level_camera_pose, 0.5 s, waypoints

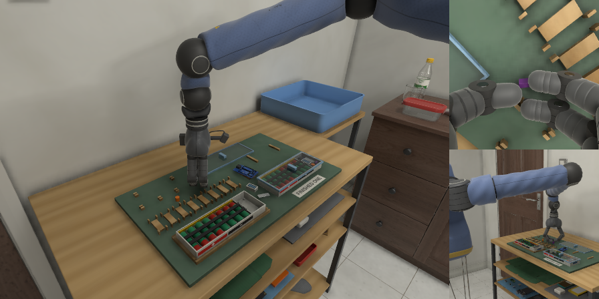R -72 492 671, 0 100 0, 0 0 -100, 2, tips 0 -14 159, 15 13 161, -15 7 158. Base. Camera 520, 0 50 87, 100 -1 0
R482623418500600500500500400002t500500500i500500500m500500500 B500500500

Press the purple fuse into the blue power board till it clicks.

R499618424500600500467500406000t500504497i500495497
